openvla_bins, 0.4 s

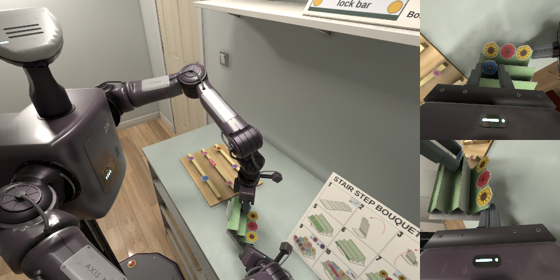R 127 351 766, -19 -8 98, 80 57 20, 0. L 127 227 802, 4 81 58, -20 58 -79, 35. Base. Camera 787, -4 -81 -59

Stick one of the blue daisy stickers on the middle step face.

128 128 128 128 128 128 1 127 132 130 128 128 128 97 128 128 128
